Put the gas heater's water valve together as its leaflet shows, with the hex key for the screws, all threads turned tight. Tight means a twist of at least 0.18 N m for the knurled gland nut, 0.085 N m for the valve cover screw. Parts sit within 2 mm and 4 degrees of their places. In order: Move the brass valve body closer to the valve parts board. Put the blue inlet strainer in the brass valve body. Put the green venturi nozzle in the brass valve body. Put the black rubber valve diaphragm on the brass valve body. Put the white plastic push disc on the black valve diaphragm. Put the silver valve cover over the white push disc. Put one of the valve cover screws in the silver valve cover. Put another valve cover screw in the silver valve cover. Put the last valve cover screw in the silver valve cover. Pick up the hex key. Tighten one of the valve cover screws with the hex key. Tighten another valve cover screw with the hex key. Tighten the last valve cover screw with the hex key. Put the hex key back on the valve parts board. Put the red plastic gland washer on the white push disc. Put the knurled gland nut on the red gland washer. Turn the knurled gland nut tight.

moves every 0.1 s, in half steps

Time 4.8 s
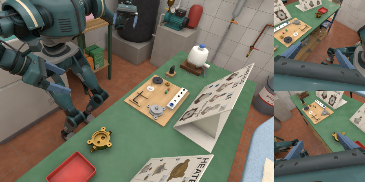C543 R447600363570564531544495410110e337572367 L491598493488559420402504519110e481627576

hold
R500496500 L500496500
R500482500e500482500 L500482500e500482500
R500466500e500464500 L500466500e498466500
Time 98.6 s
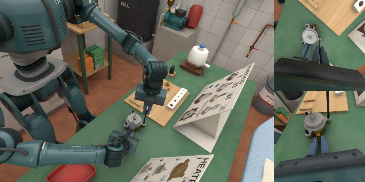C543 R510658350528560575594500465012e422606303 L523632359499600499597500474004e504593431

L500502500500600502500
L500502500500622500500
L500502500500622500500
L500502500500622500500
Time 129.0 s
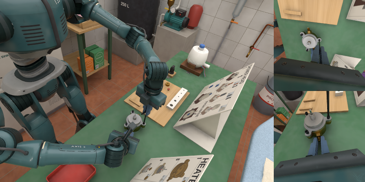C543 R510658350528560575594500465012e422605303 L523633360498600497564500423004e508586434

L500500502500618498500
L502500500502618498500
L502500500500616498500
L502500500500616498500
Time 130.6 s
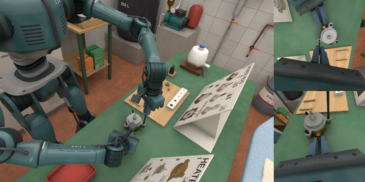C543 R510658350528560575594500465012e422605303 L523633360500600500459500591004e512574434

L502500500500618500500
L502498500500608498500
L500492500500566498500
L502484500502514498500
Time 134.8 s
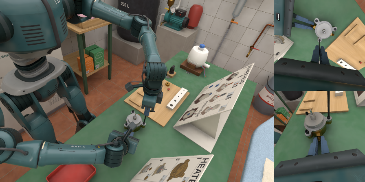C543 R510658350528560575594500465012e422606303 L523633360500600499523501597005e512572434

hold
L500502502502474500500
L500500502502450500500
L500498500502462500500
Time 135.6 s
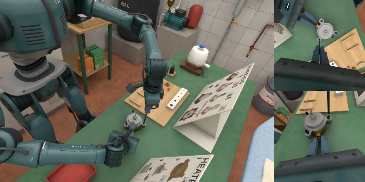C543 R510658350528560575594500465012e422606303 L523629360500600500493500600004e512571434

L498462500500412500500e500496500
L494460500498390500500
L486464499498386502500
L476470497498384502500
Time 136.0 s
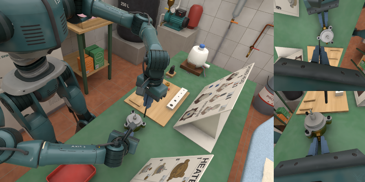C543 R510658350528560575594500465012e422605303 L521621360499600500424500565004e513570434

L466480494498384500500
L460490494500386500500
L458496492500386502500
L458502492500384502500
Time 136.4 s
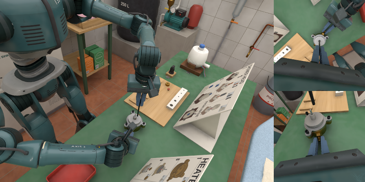C543 R510658350528560575594500465012e422605303 L513619359499600500401499488004e512571434

L458506492500384502500
L460508492500384500500
L462514492500386500500
L470526494502386502500
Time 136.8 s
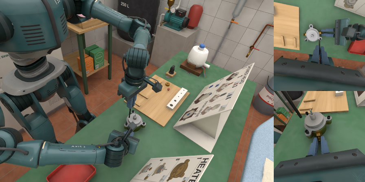C543 R510658350528560575594500465012e422605303 L504622357498600500442499418004e511575432

L482534495502386502500
L492540498502396502500
L500538500500412500500
L502526500500446500500
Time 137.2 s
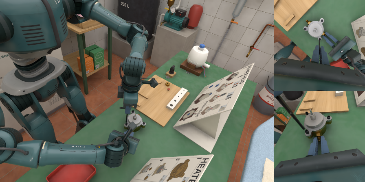C543 R510658350528560575594500465012e422605303 L503629357497600500508500400004e509582431

hold
hold
hold
L500504500
L502506500500502500500
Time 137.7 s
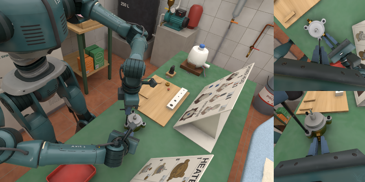C543 R510658350528560575594500465012e422605303 L503630357497600500511500401004e509583432

L502508500
L500506500
L500506500
L500506500
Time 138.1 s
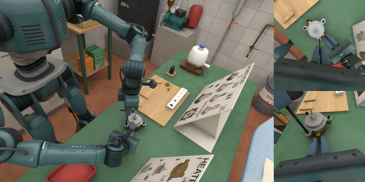C543 R510658350528560575594500465012e422605303 L503631357497600499511500401004e509583432

L500506500500500500500
L500502500
hold
hold
L500500500500550500500
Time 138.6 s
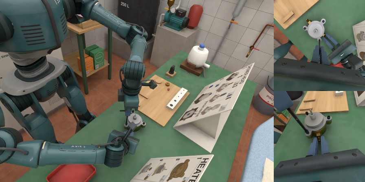C543 R510658350528560575594500465012e422605303 L503632357497600499508500400004e509583432

L500500500500600500500
L500500500500620500500
L500500502500622500500
L500500502500622500500
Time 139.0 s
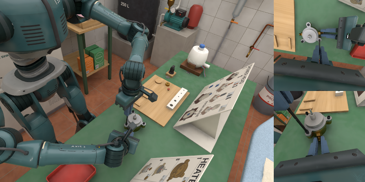C543 R510658350528560575594500465012e422605303 L503632357498600500429499430004e510580431

L500500500500622500500
L500500500500622500500
L502500500500624500500
L502500500500624500500
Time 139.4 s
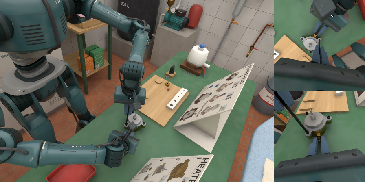C543 R510658350528560575594500465012e422605303 L503632357499600501401498512004e511576431

L500500500500622500500e502494500
L500500500500622500500
L500500500500622500500
L502500500500622500500
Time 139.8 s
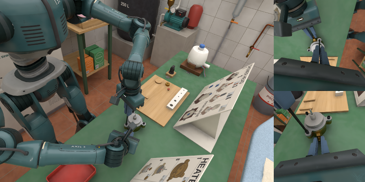C543 R510658350528560575594500465012e422606303 L503632357500600500446500584004e511574432

L500500500502624500500
L500500498502624500500
L500500498502622500500
L500500500500622500500
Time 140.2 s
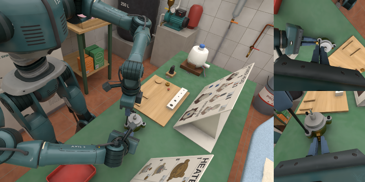C543 R510658350528560575594500465012e422606303 L503632357500600500532500595004e512572431

L500500500500624500500
L500500500500624500500
L500498500500614500500
L500492500500568500500
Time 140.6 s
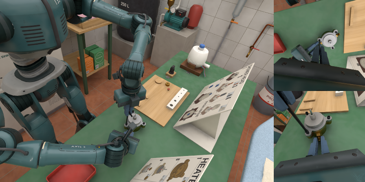C543 R510658350528560575594500465012e422606303 L503632357499600498592502540004e512570432

L500484500500514500500
L500486500502450500500
L502494500502404500500
L502500500500384500500
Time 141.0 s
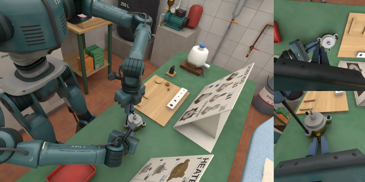C543 R510658350528560575594500465012e422606303 L503630357500600499567501575004e512569432

L500500500498380500500
L500500500500378500500
L500500500500378500500
L498502500500380500500
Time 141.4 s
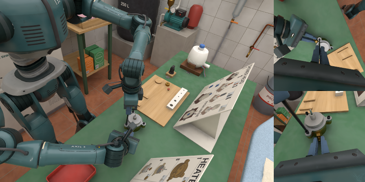C543 R510658350528560575594500465012e422606303 L503630357500600500485500599004e512571431

L498500500500380500500
L500500500500378500500
L500500500500378500500
L498500502500378500500
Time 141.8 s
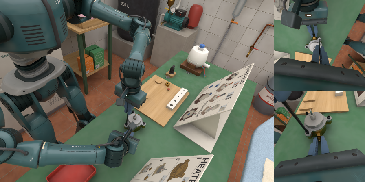C543 R510658350528560575594500465012e422606303 L503630357499600501414499551004e511573431

L498500500500380500500e496518500
L500500500500380500500
L500500500500378500500
L500500500500378500500
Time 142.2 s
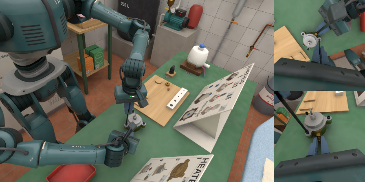C543 R510658350528560575594500465012e422606303 L503630357498600501406498466004e511576431

L500502500500378500500
L500502500500378500500
L498500498500378500500
L498500498502380500500
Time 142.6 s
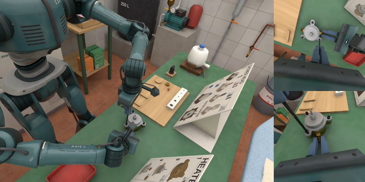C543 R510658350528560575594500465012e422606303 L503630357497600500467499406004e510579432

L500500498502380500500
L500500500500378500500
L500500500500378500500
L500502500500378500500
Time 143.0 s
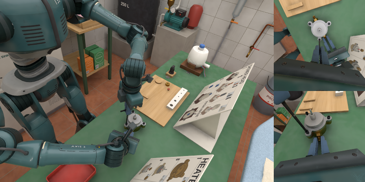C543 R510658350528560575594500465012e422606303 L503630357497600499552500414004e509583432

L500504500500386500500
L500508500500428500500
L500508500500472500500
L500508500
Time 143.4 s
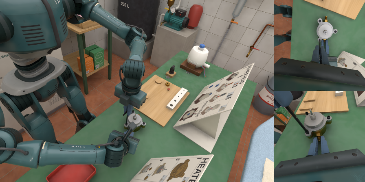C543 R510658350528560575594500465012e422606303 L503631357498600498583501444004e508586432

L500506500
hold
L500502500
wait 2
L500500500500550500500
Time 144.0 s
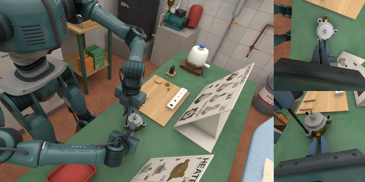C543 R510658350528560575594500465012e422606303 L503632357498600498583501444004e508586432

L500500500500598500500
L500500500500620500500
L500500500500622500500
L500500500500622500500
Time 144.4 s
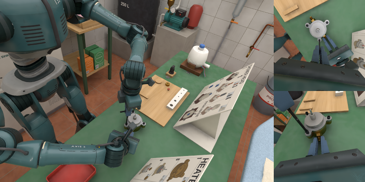C543 R510658350528560575594500465012e422606303 L503632357497600499519500402004e509582432

L500500500500622498500
L500500500500622498500
L500500500500622500500
L502500500500622500500
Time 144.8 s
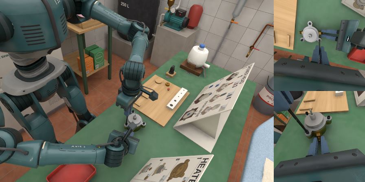C543 R510658350528560575594500465012e422606303 L503632357497600501436499423004e510578431

L502500500500622500500
L502500500500622500500
L502500500500622498500
L500500500500622498500
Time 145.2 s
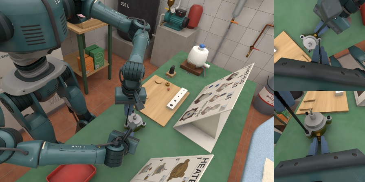C543 R510658350528560575594500465012e422606303 L503632357499600501400499501004e511575431

L502500500500622500500
L502500500500622500500
L502500500500622500500
L502500500500622500500
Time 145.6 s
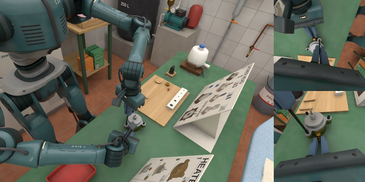C543 R510658350528560575594500465012e422606303 L503632357500600500438499578004e511572431

L502500500500622500500
L500500500500624498500
L500500500500624498500
L502500500502622498500
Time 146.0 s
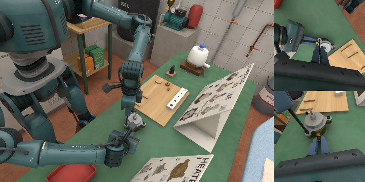C543 R510658350528560575594500465012e422606303 L503632357500600499522501597004e512570432

L502500500502622498500
L500500498500622498500
L500498500500614500500
L500492500500570500500
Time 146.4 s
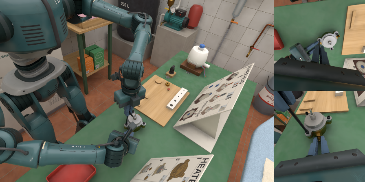C543 R510658350528560575594500465012e422606303 L503632357499600498589502546004e512569432

L500484500500514500500
L500486500502450500500
L500496500500404500500e498510496
L500500500500382500500
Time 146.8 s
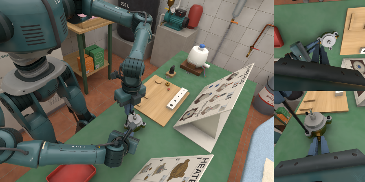C543 R510658350528560575594500465012e422605303 L503630357500600498574501567004e512568432

L500500500500380500500
L500500500500380500500
L498500500500380500500
L498500500500378500500
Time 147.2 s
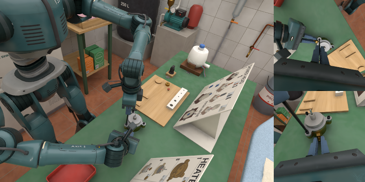C543 R510658350528560575594500465012e423605303 L503630357500600500496500600004e512570431

L500500500500378500500
L500500500498378500500
L500500500498378500500
L500502502500378500500
